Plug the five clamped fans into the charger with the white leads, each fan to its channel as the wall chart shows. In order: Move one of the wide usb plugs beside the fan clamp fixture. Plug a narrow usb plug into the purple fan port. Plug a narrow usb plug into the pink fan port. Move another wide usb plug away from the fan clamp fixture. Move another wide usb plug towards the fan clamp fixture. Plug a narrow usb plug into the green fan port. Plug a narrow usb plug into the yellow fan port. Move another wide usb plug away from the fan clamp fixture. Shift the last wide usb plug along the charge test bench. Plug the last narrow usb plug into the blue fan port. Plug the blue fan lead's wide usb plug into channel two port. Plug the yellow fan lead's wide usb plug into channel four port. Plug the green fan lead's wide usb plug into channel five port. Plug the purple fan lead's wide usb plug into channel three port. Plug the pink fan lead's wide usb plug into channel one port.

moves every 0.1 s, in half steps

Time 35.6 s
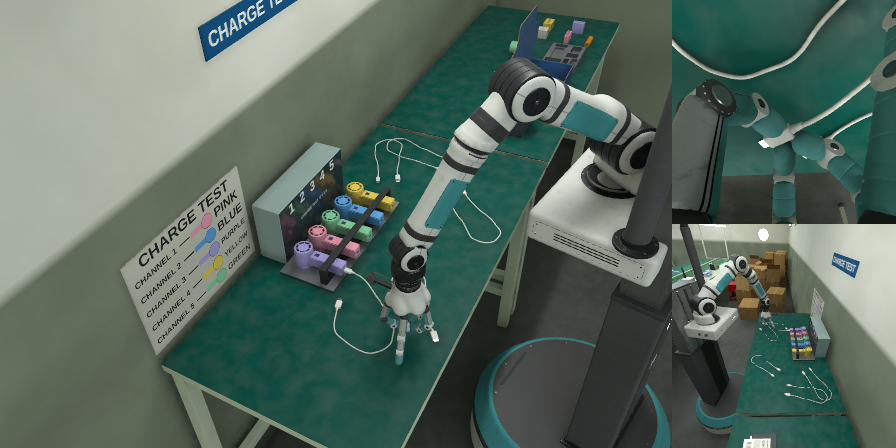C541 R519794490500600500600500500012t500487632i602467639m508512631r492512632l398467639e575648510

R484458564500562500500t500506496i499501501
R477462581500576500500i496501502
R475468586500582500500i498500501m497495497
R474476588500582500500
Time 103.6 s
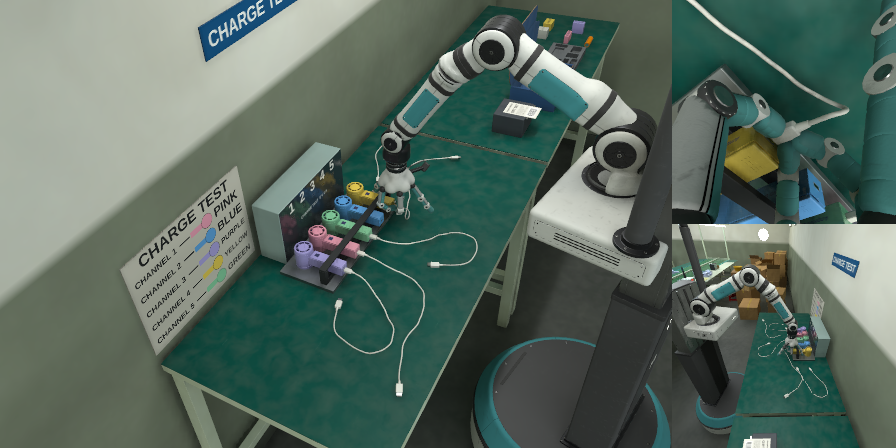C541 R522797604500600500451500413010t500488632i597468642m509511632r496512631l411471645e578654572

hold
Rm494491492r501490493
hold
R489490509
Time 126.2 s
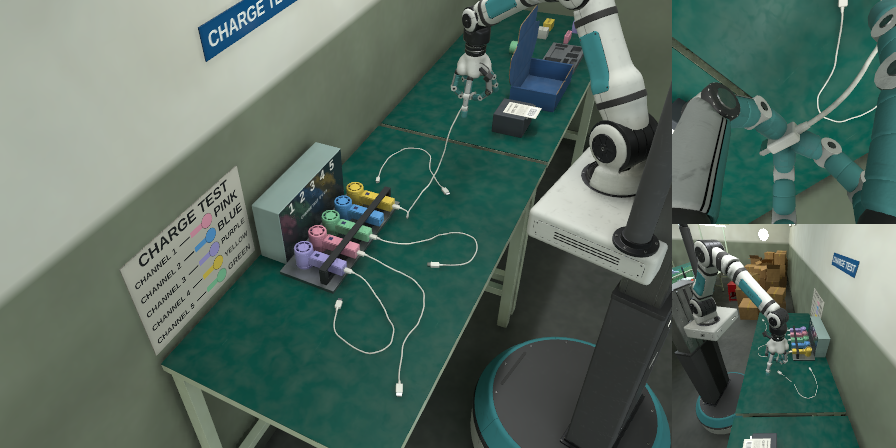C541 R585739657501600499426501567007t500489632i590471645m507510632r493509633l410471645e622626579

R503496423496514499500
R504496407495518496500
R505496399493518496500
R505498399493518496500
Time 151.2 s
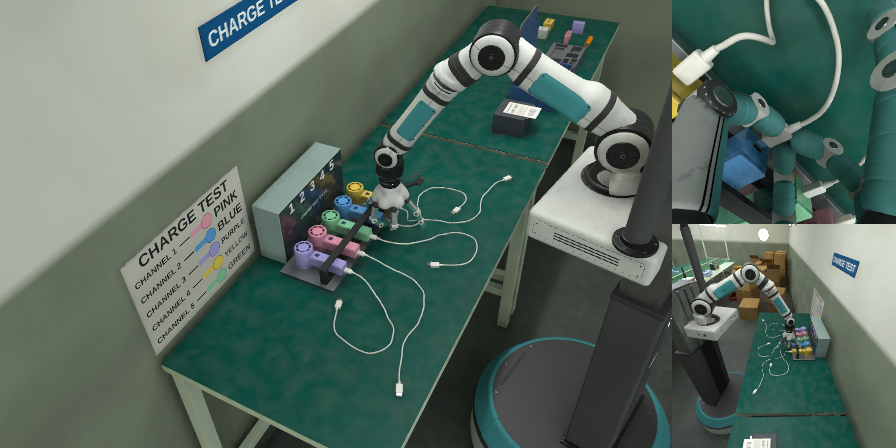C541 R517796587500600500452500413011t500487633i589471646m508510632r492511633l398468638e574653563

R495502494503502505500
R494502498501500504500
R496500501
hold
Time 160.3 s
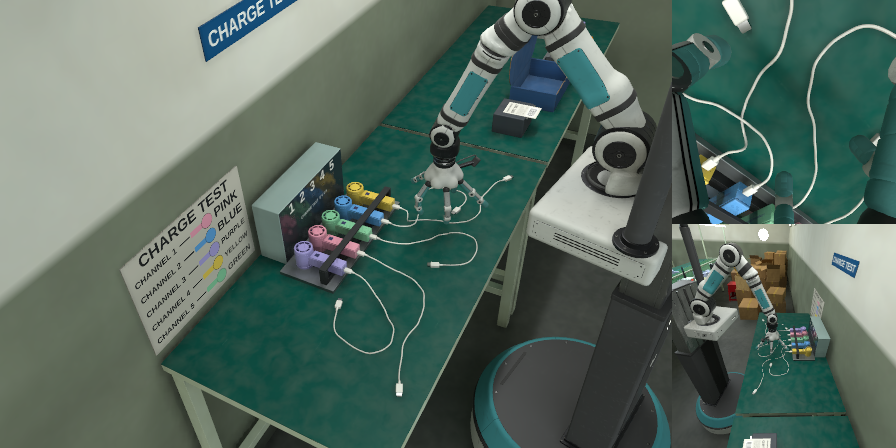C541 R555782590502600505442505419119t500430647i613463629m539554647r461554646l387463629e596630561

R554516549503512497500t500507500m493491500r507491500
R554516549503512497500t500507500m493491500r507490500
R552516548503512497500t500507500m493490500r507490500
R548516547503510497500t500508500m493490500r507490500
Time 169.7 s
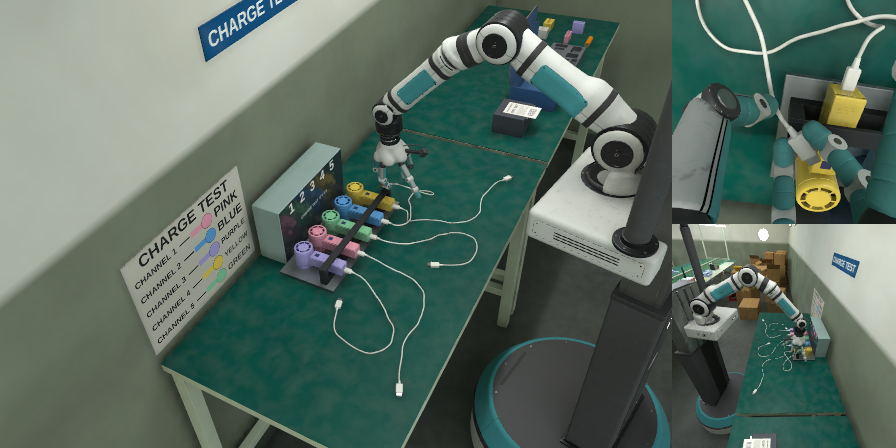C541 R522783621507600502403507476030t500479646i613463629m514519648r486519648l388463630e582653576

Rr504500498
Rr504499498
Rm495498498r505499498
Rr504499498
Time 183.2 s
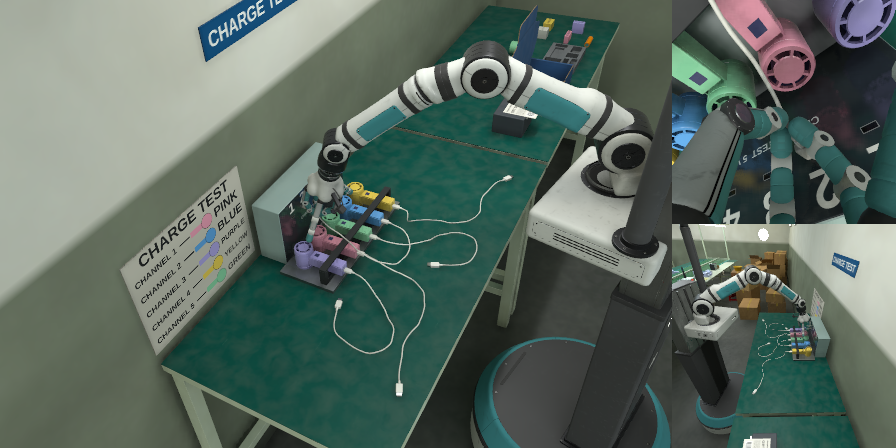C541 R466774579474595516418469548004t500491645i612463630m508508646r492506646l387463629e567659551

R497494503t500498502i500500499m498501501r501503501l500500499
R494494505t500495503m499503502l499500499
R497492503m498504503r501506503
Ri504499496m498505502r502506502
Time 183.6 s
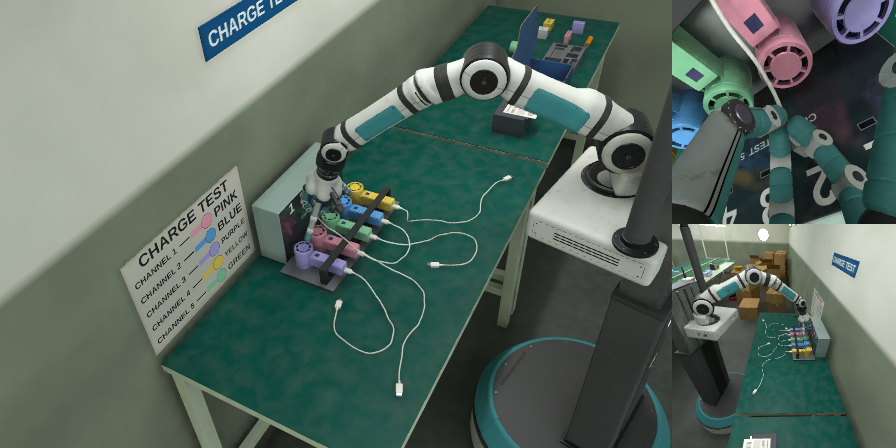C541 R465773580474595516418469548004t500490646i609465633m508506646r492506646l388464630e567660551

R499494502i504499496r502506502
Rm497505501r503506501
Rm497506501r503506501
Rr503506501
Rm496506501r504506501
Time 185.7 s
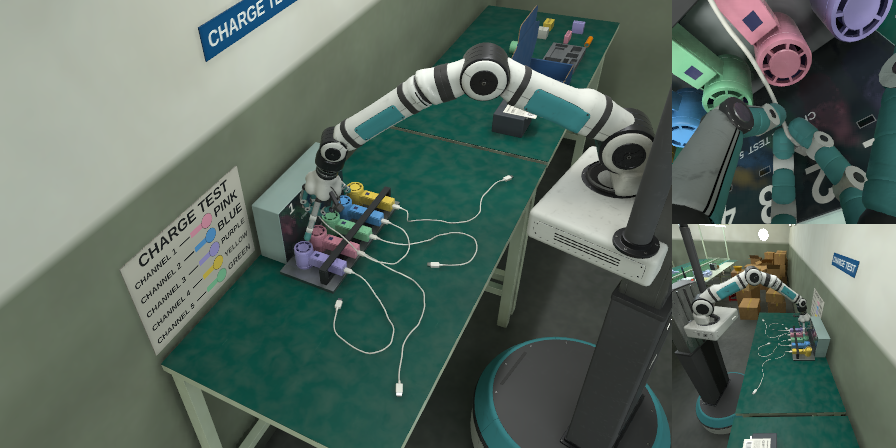C541 R465773580474595516418469548009t500488646i609465632m508510646r493511646l387464629e566660551

R507496498t500489500m502522501r499520500
R505496497t500491500m504522500r497520500
R504496499m504520501r496518501
R502496501m504517502r496515502
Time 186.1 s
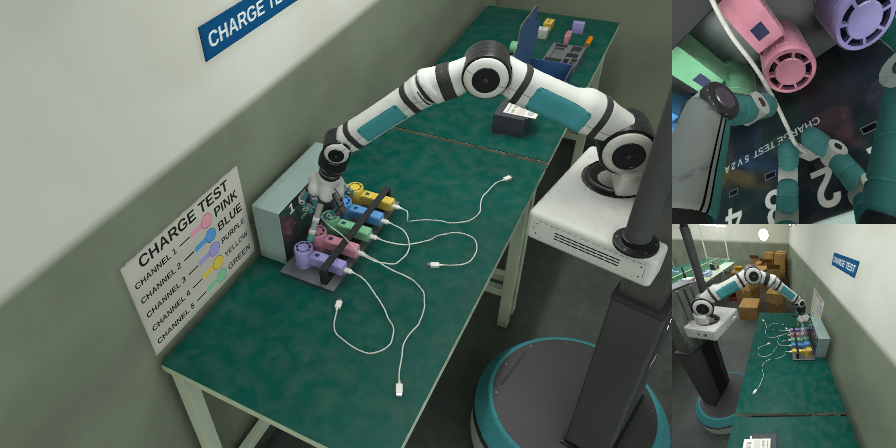C541 R467773579474595516418470548033t500478646i609465632m512523645r489523645l387464629e567659550

R502496501r497512503
R502496501m501511503r499509503
R504496499m498505502r501505502
Rm496500501r503501501
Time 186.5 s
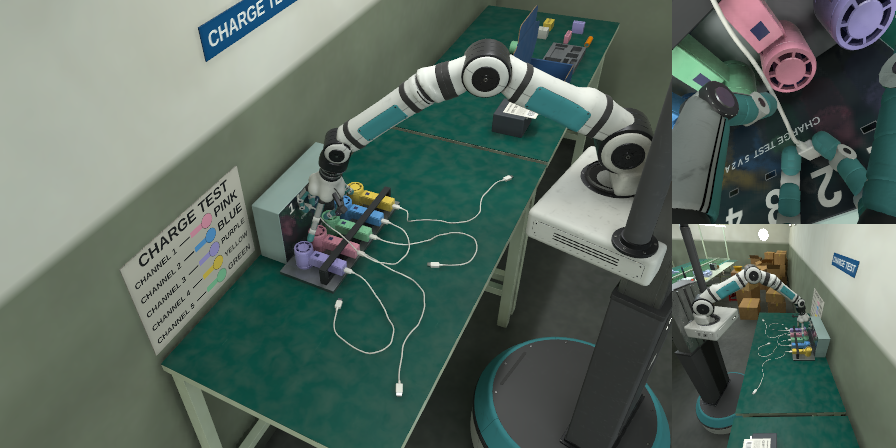C541 R467773579473595516418469548047t500477646i609465632m515533648r486532648l387464629e567658550

R505498497m495496500r502496500
R504498499m495493500r502493500
Rm494491499r503491499
Rm495490498r505491498
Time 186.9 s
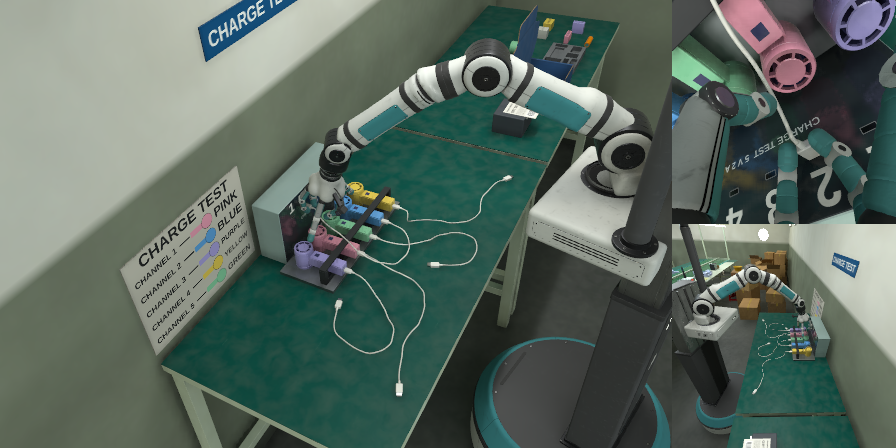C541 R467773578473595516418469548040t500477646i609465632m513529649r485526649l387464629e567658550

Rm495490497r505491498
Rm495490497r503492498
R504488499m498492497r500496499
R509468497m503496499r498499499
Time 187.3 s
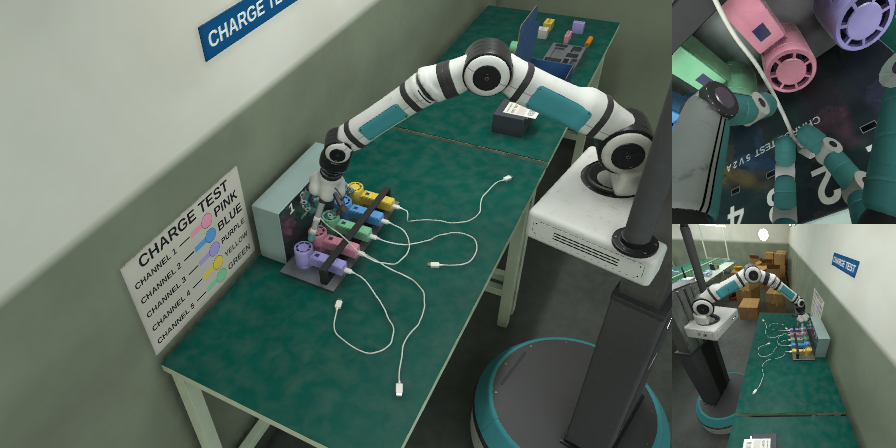C541 R467772578474595516418469548027t500477646i609465632m509518646r488518647l387464629e568657550

R529462503498506499500t500497500m505502500r496503500
R557476520492518498500t500494500m507506501r495506500
R584498539487530494500m505506501
R602510549485538493500
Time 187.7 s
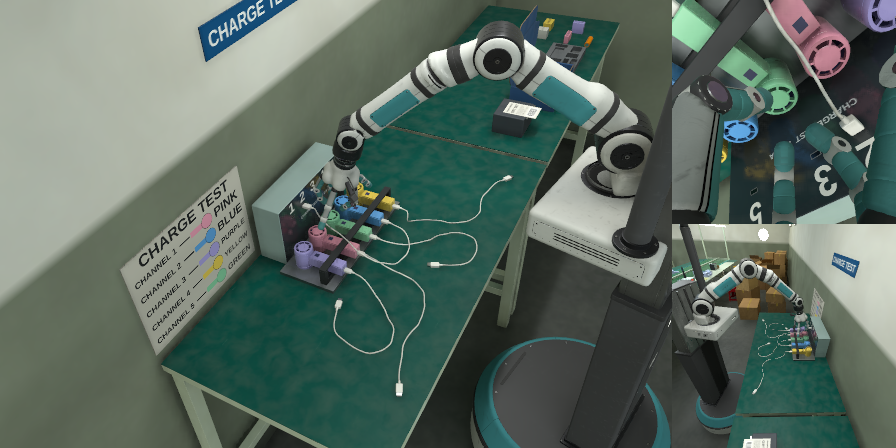C541 R480769583478597514426475562039t500472646i609465632m516522647r484523646l387464629e573649552

R613516553486542491500
R617516554486544491500
R615516553485546493500
R615516553485548493500
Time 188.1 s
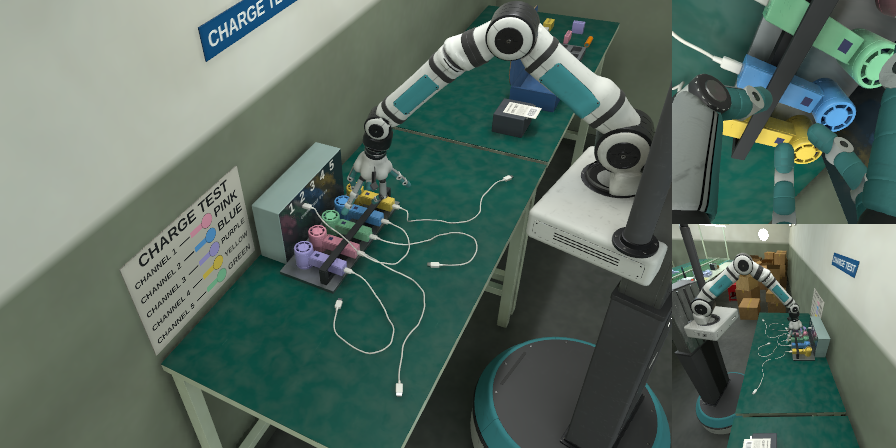C541 R505773595487599509450485585041t500471646i609465632m517523647r483523646l387464629e581642559

R617516556487548494500
R617516556487550494500
R615516553489552494500
R615516553489552494500
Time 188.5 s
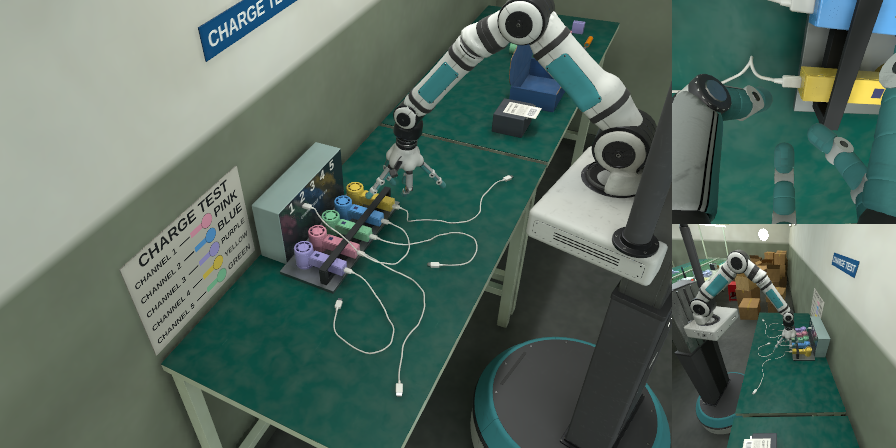C541 R529777606493600504485495599041t500471646i609465632m517523647r483524646l387464629e590637566

R615516553489554496500
R617516554490556497500
R617516556490558497500
R617516556492558498500
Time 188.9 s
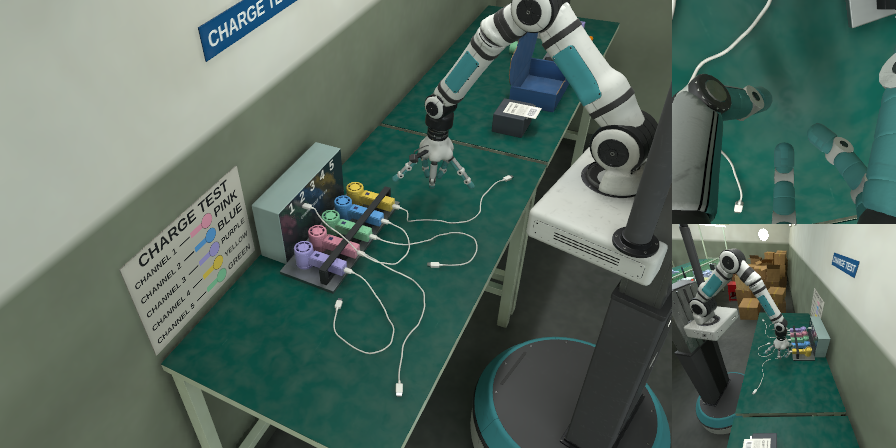C541 R554780618495600498527503596041t500471646i609465632m517523647r483524646l387464629e599635575

R617518554492560498500
R617518554492560498500
R617518554494562500500
R617516554496562501500
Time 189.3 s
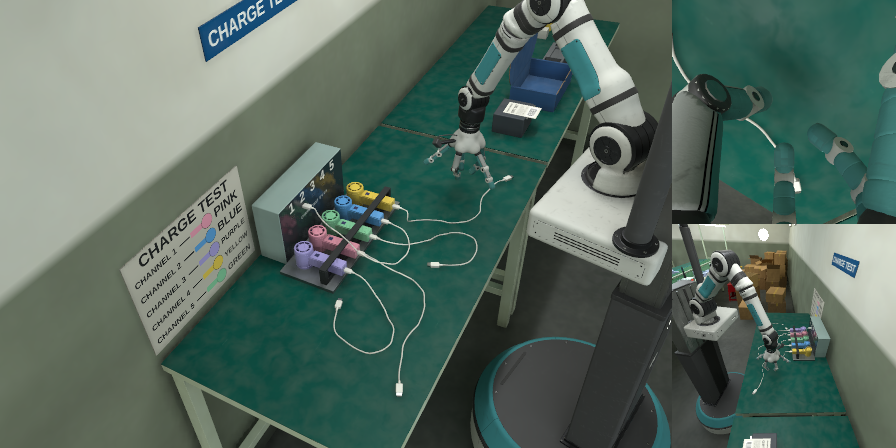C541 R579784629493600495567508574041t500471646i609465632m517523647r483524646l387464629e610635585

R614516551496560501500
R605516546496556499500
R592518542498546499500
R577524535500532500500
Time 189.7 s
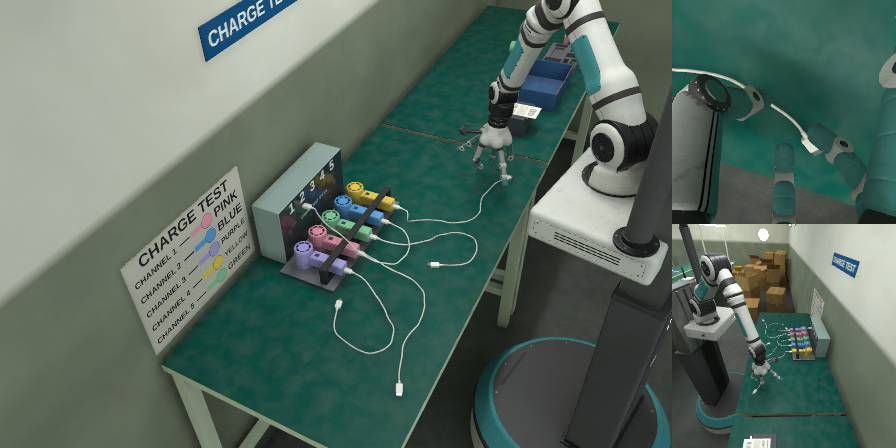C541 R600788639491599495589510544041t500471646i609465632m517523647r483524646l387464629e622637593

R561528528500518500500
R545528518
R528520511
R511508504
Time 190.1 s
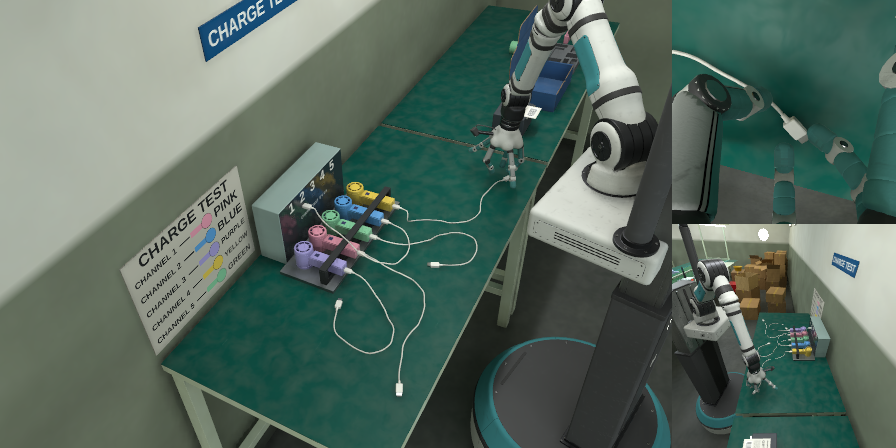C541 R608794643491599496591510539041t500471646i609465632m517523647r483524646l387464629e626642598

hold
hold
hold
hold
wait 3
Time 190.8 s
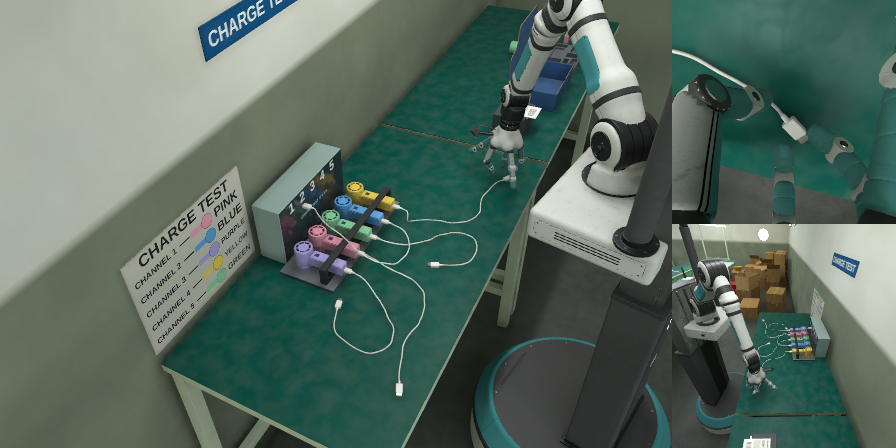C541 R608794643491599496591510539041t500471646i609465632m517523647r483524646l387464629e626642598

R502516488500494500500
R504530480500488500500
R504532482500490500500
R504524489
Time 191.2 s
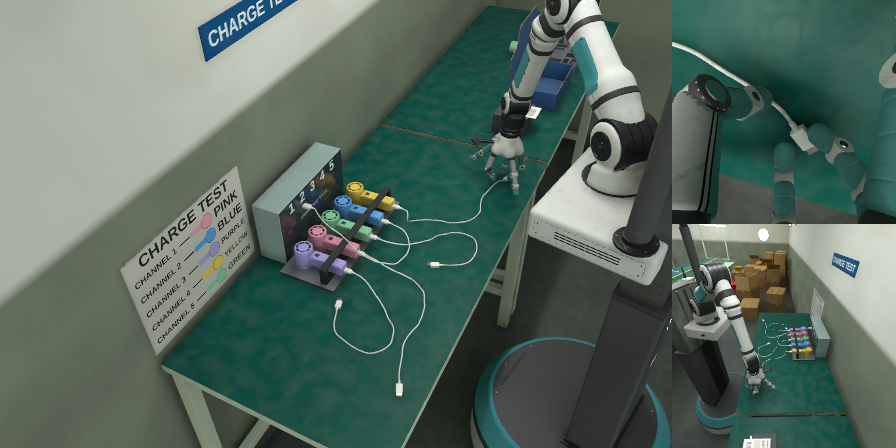C541 R608800640491599495589510545041t500471646i609465632m517523647r483524646l387464629e626644600

R502520494
R501518496t500501500m499498499r501499500
R501512498t500504500m497495499r502496500
R501506498m498496500
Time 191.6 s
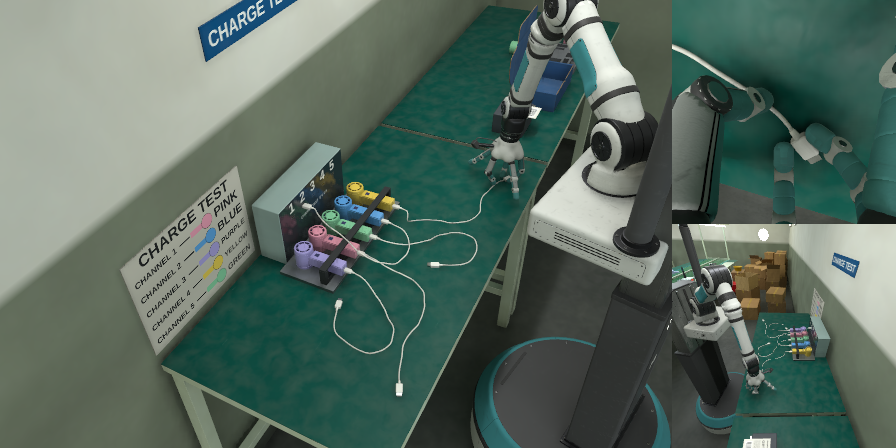C541 R609802639491600495589510545037t500474646i609465632m515521646r484522646l387464629e625647602

Rt500504501m498497501r502497501
R499502497t500504501m499500501r501500501
R499504497t500503499i503499498m498499500r502499500l501500501
R499506497t500506497i499500500m496495498r504496498l506502505
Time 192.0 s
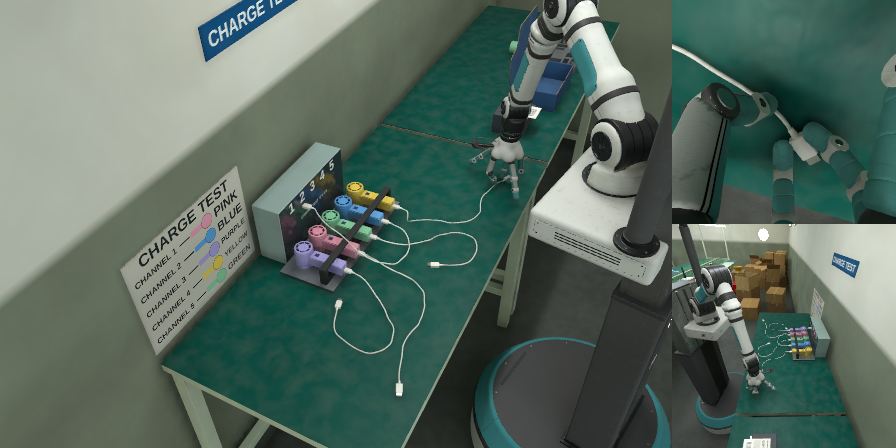C541 R609802640492600496589509545032t500478646i610464632m514519646r484520646l388464630e625647602

Rt500505497i496501503r505495498
R499502497i494502505l506502505
R499498496i494502505l506502505
R501496496i494502505l506502505
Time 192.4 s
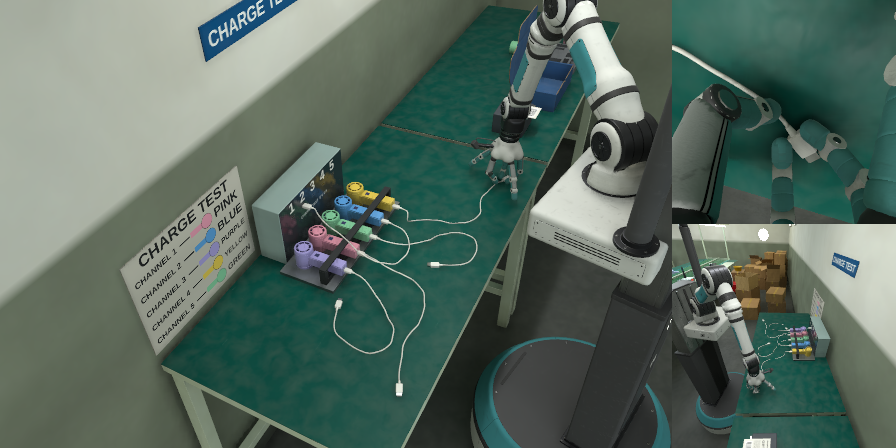C541 R608802639492600495589510545024t500482644i604466637m514515646r486517646l395466636e625647602

R501494498i494502504l506502504
R500490500i495502503l506502504
R500486500l505501503
R503482499i496501502l505501503
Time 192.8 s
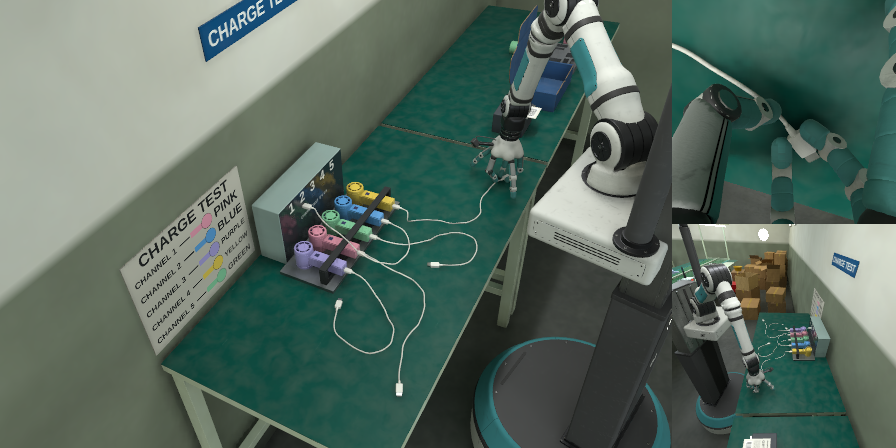C541 R608800639491600495589510545024t500482644i598468640m514515646r486516646l402468641e625646601

R503480499i495501503l504501502
R501478498
R501474498l503501501
R501472498
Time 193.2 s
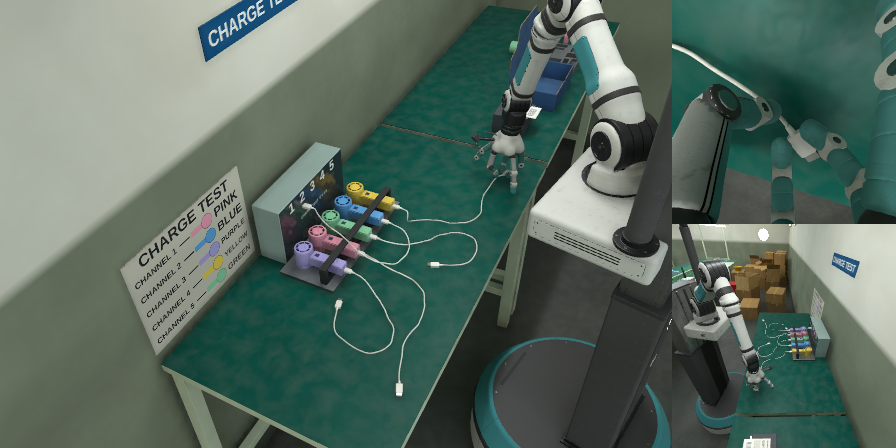C541 R608796639491599495589510545024t500482644i594469643m514515646r486516646l406469643e626642599

R501482498
R501492498
hold
hold
R499482491500492500500
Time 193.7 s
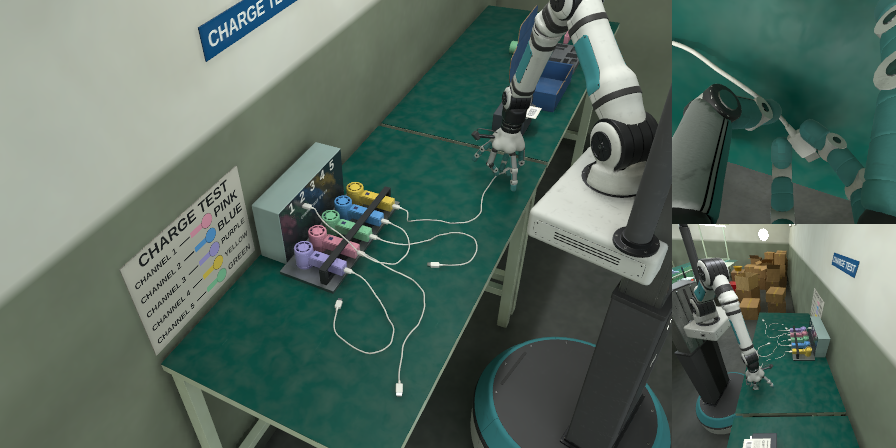C541 R608794639491600495589510545024t500482644i594469643m514515646r486516646l407470643e626641597

R491468481498482499500
R479474454494462498500
R466490428490442497500
R459498416490430499500
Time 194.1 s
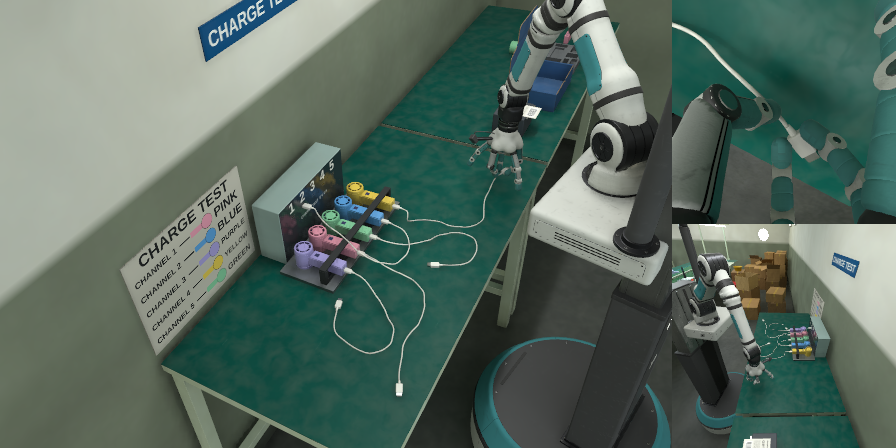C541 R604790630494599490574511566024t500482644i594469643m514515646r486516646l407470643e623637593

R459500411487424500500
R459500411487422502500
R458500415487422502500
R455498423487422502500
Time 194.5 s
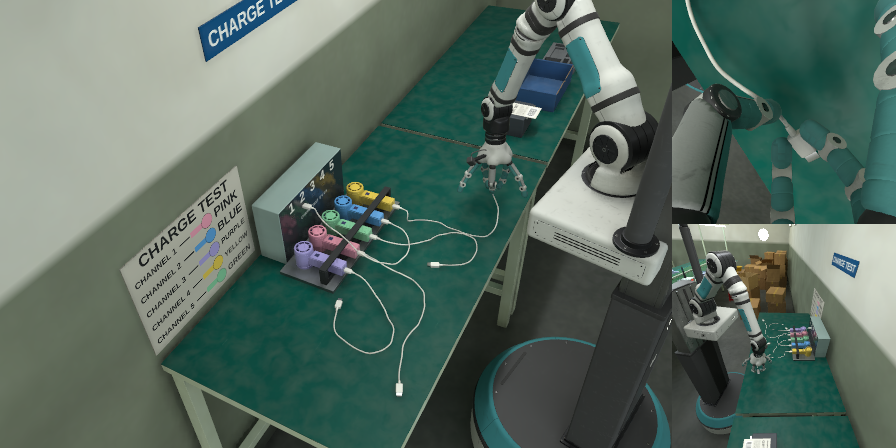C541 R595790611503598480526519595024t500482644i593469643m514515646r486516646l407470643e614636587

R449496436489422503500
R442494452492422506500
R434492469493422508500
R425488491494422511500
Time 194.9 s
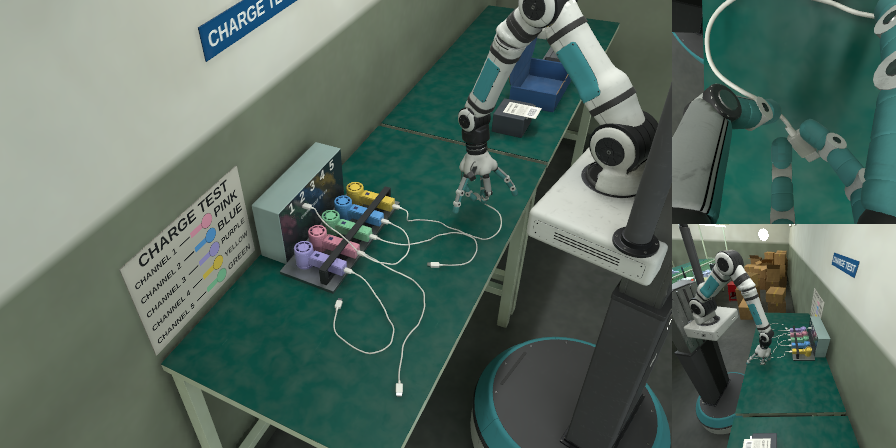C541 R583789601512597479469524592024t500482644i593469643m514515646r486516646l407470643e604636581

R415486511498422514500
R404482531501422515500
R397480541503422516500
R393478546503422516500
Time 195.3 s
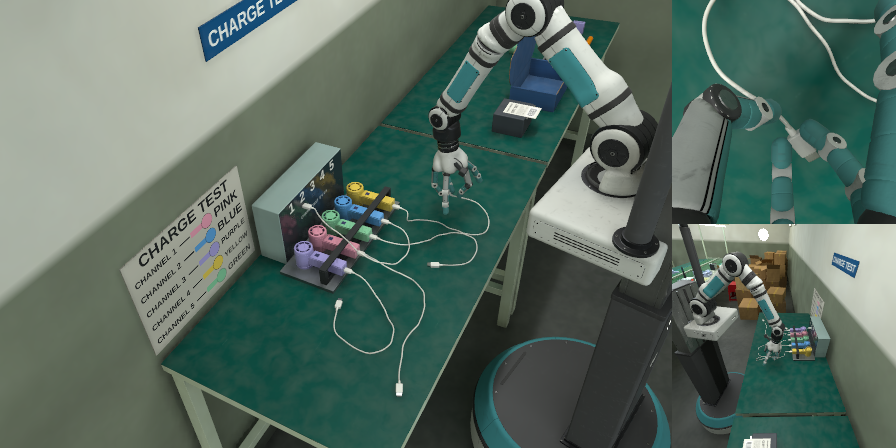C541 R562786606513598486421519559024t500482644i593469643m514515646r486516646l407470643e596639577

R393480548504422514500
R392478550505424512500
R395478547505426510500
R410482541508436509500
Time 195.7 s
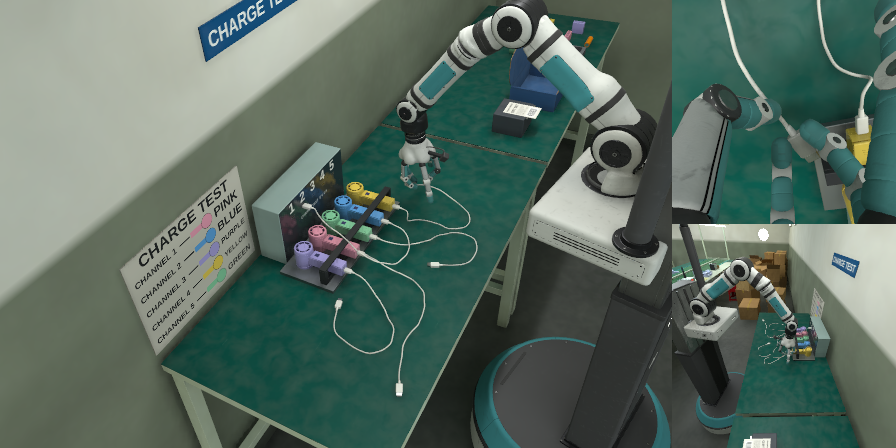C541 R539781617510599495401510507024t500482644i593469643m514515646r486516646l407470643e588645576

R427488531506450508500
R448498519505468506500
R463510509503482503500
R474518502501492503500
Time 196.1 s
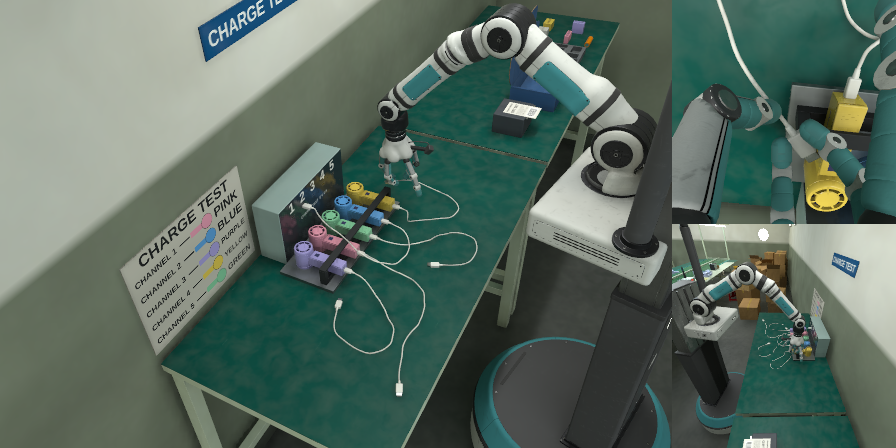C541 R526781622507600501402507480024t500482644i593469643m514515646r486516646l407470643e584651577

R484522499
R492514498
hold
hold
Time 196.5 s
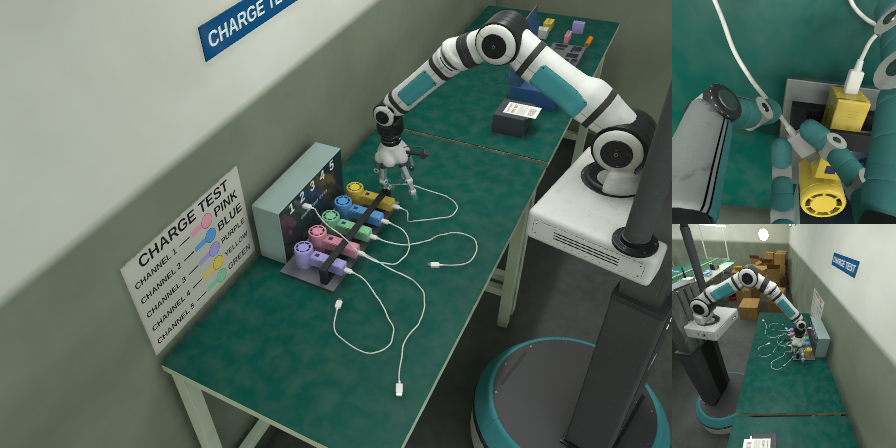C541 R523785621507600501402507479024t500482644i593469643m514515646r486516646l407470643e582654577

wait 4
R504498501
hold
hold
hold
